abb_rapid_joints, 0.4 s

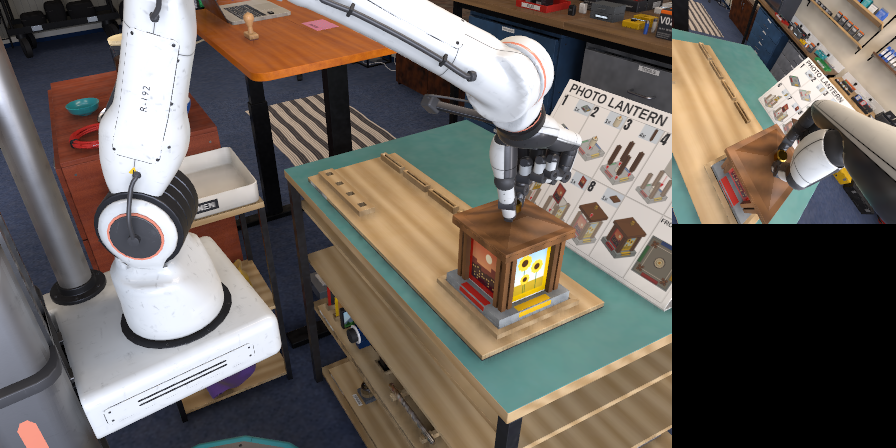R joints 33 12 109 33 52 -99, 591 -188 199, 3 1 -100, 92 38 3, 8, tips 22 45 176, 23 85 178, 9 64 89, -14 61 80, -31 60 72. Torso joints 529. Base. Camera -48 -730 688, 41 74 -54, 85 -53 -7
MoveAbsJ [32.5,12.1,109.1,33.0,51.8,-98.8], vmax, fine, tool0;
g_MoveTo 7.8;
Set_thumb [21.8,45.1,176.1];
Set_index [22.7,84.8,178.0];
Set_middle [9.2,63.7,89.3];
Set_ring [-14.1,61.1,79.6];
Set_little [-31.3,59.7,71.8];
Set_torso [528.7];
Set_base [0.0,0.0,0.0];

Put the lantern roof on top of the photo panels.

MoveAbsJ [32.6,11.2,108.4,31.4,53.1,-97.4], vmax, fine, tool0;
g_MoveTo 19.0;
Set_thumb [21.6,35.1,176.3];
Set_index [21.7,96.3,178.3];
Set_middle [9.2,61.7,93.3];
Set_ring [-14.1,58.1,83.6];
Set_little [-30.3,57.7,76.8];
Set_base [-0.2,0.0,0.0];
